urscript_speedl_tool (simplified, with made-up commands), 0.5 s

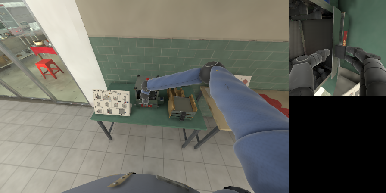R 14 810 722, 5 86 50, -9 50 -86, 47, tips 0 -36 177, 15 34 178, -15 34 178. Base. Camera 974, 0 72 70, 100 0 0

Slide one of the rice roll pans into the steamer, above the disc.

speedl(in_tool([-0.003, -0.025, 0.006, 0.27, 0.00, 0.00]), a=5)
rq_move(179)
set_thumb([0.000, 0.000, 0.000])
set_index([0.000, 0.000, 0.000])
set_middle([0.000, 0.000, 0.000])
set_base([0.000, 0.000, 0.000])
